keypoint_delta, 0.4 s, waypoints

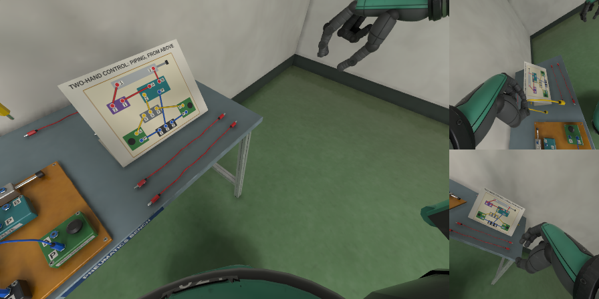R 222 187 386, -32 95 7, -65 -27 71, 31, tips 15 24 124, 24 70 126, 6 70 125, -10 40 66, -21 39 59. L -348 -44 228, 0 100 0, -35 0 -94, 0, tips 17 -39 107, 19 -52 108, 7 -45 63, -10 -43 56, -22 -42 51. Base. Head -11 49. Camera 1378, 0 78 62, 100 -1 0

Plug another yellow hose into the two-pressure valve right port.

R495498497499499504505501498t500500500i500500500m500500500l499500500 L494500496501501501501500501t501492495i501507496m500501501r499500499l500500500 B517569601
